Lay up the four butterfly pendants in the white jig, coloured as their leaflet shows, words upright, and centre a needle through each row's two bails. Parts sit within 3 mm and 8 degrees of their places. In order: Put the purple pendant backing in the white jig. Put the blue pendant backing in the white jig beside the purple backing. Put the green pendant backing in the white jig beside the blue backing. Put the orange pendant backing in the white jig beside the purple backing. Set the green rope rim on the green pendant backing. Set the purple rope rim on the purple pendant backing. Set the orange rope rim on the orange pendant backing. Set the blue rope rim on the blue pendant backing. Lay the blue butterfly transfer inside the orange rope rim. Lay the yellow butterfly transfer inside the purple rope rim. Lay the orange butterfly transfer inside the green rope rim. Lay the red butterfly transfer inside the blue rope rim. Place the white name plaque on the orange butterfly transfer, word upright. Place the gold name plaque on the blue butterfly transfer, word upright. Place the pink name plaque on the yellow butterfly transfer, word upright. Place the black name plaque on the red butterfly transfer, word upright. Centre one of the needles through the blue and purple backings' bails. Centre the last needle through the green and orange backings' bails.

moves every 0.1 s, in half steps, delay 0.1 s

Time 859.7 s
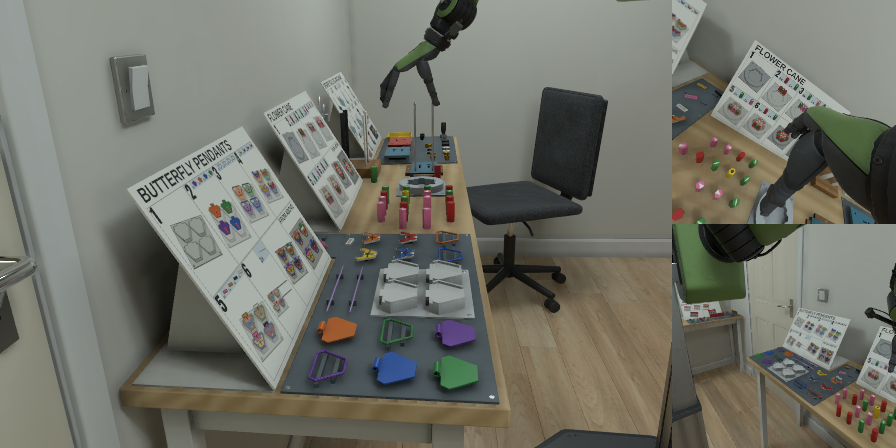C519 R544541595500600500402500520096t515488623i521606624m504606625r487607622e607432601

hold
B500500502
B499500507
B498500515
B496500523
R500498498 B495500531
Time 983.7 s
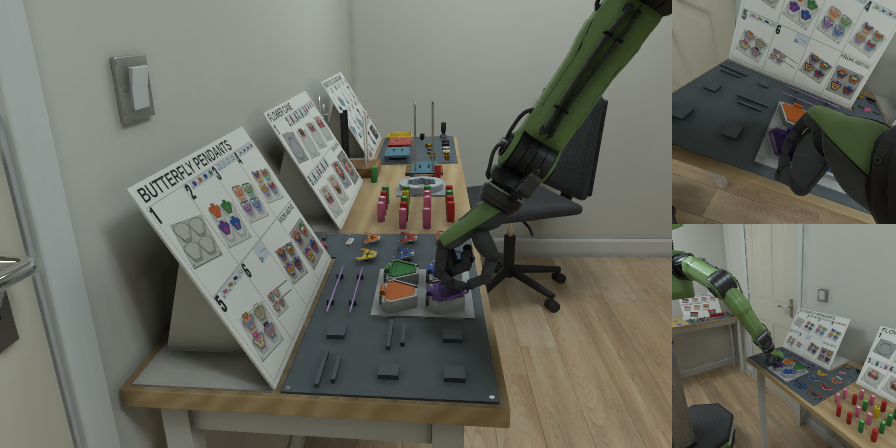C519 R546596454505597476404511526000t518538606i519553608m507545563r490542556e606486452

hold
Rt502506497r499501500
hold
hold
hold
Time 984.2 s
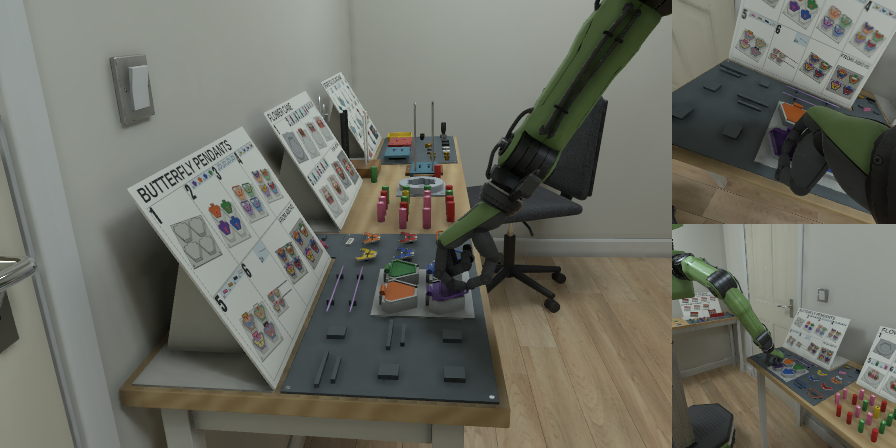C519 R546596454505597476404511526000t518538606i519553608m507545563r489543556e605486452

hold
hold
hold
R495498503502496502500
R489496508503492505500
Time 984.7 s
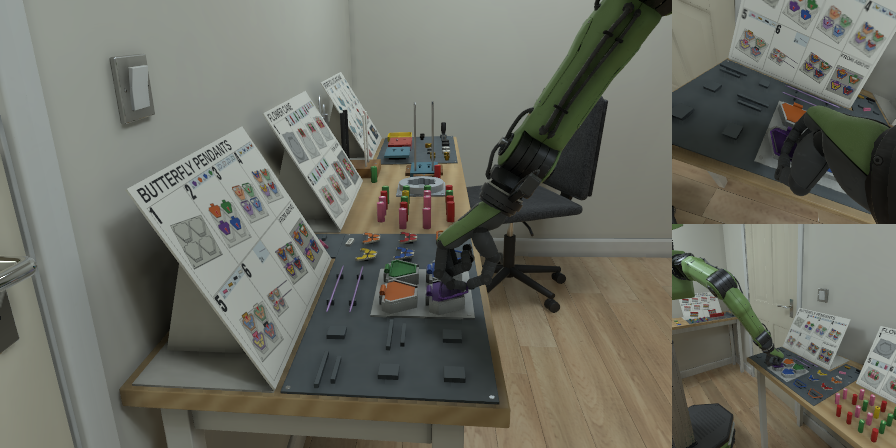C519 R545596454505597477404511525000t518538606i519553608m507545563r489543556e605486452

R488496509503492505500
R491496506503494504500
hold
R498498502500500502500
hold
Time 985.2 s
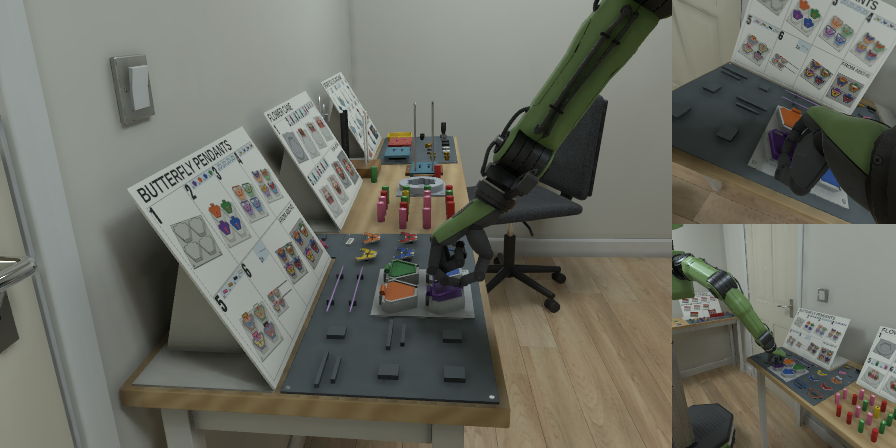C519 R543595456503598479403507521000t518538606i519553608m507545563r489543556e605487452

hold
R502500498
R500506498
R500514498e500514500
R500516500e500516500
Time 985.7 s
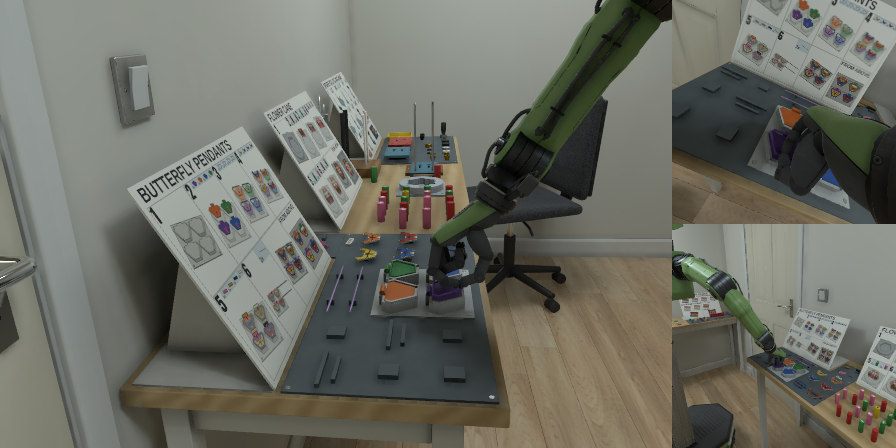C519 R543597456502598479403507521000t518538606i519553608m507545563r489543556e606489452

hold
hold
hold
hold
hold
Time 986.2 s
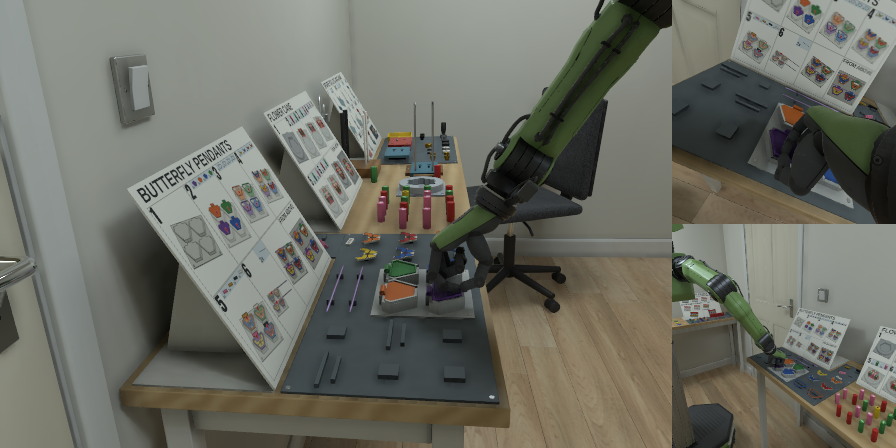C519 R543598456502598479403507521000t518538606i519553608m507545563r489543556e606490452

Rt501505498i500496497
Rt500501499i500499499
Rt500499500i500501500
Rt500497500i500502500
Rt500496500i500504500
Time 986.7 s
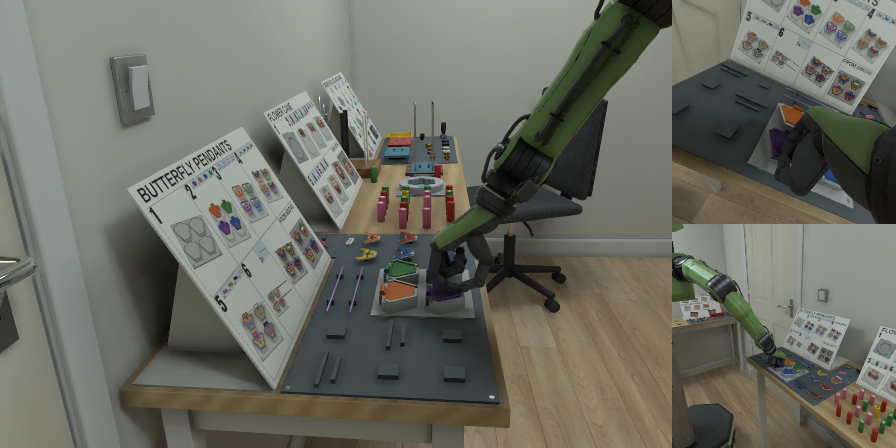C519 R543598456502598479403507521000t518537606i519553608m507545563r489543556e606490452

Ri500507500m500499504r500498504
Ri499505500m500498507r500499505
Rt499500500m500498508r501499505
Rm499500506r501499505
Rm499501504r501499505
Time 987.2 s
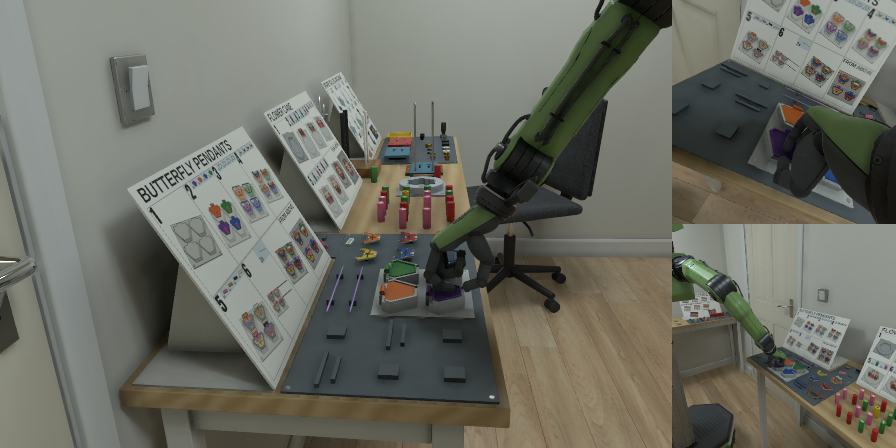C519 R543598456502598479403507521002t517534606i518560608m507543571r490541562e606490452

Rm500500502r500499504
Rm500500502
hold
R500498500
R500488500e498488500
R500472500e500472500
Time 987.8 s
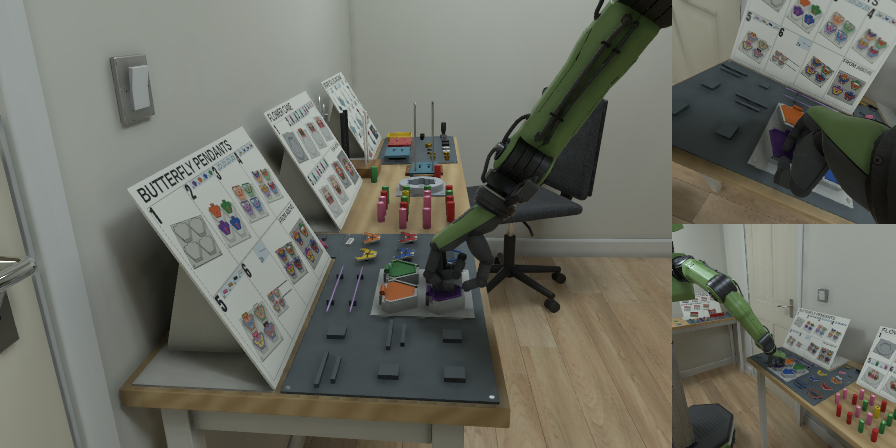C519 R543597456502598479403507521002t517534606i518560608m506543574r490540566e606489452

R502458498e498458500
R502452498e498454500
R502458498e500458500
R502472500e500472500
R500490500
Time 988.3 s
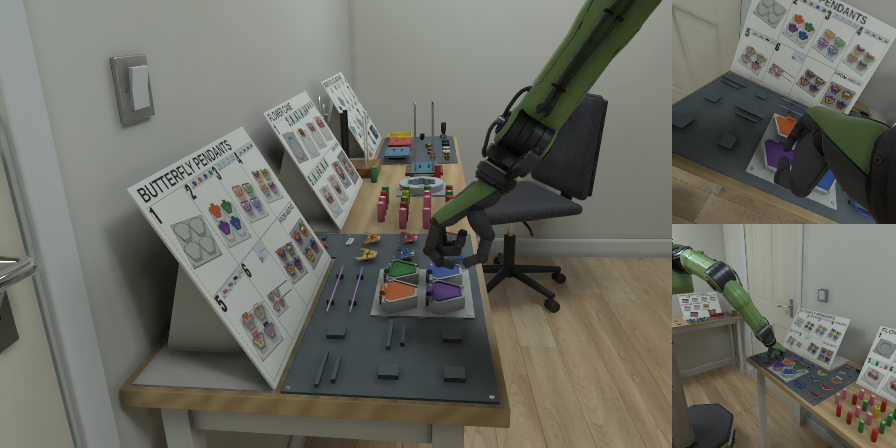C519 R543587456502598479403507521002t517534606i518560608m506543574r490540566e606479452

hold
hold
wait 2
B500500501
B500500506
B500500515
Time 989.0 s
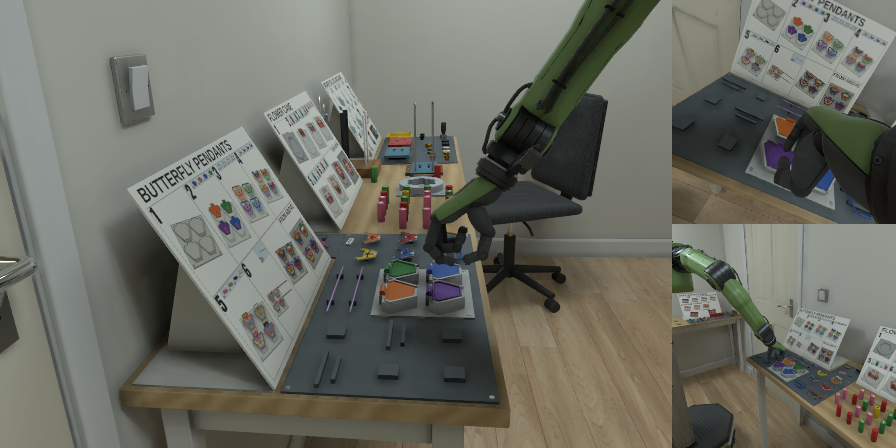C519 R543587455502598479402507521002t517534606i518560608m506543574r490540566e605479451

B500500526
R498500498 B500500535
B500500543
B500500550
R500498498 B500500557
